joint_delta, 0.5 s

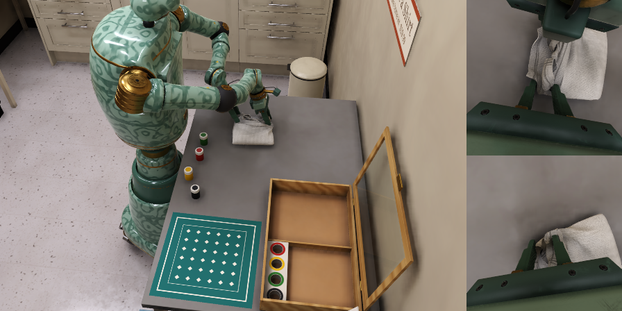R joints 75 -21 -107 53 82 -89 -67, 473 135 29, 36 -11 -93, -4 -99 10, 32. L joints 50 45 -92 132 45 -97 120, 340 136 32, 44 -10 -89, -4 -99 9, 32. Torso joints 352. Base. Camera 497 -1266 1261, -9 69 -72, 99 11 -1

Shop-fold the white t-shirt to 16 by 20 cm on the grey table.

R502497520506470557476499 L503512512518557402538499 B500500500
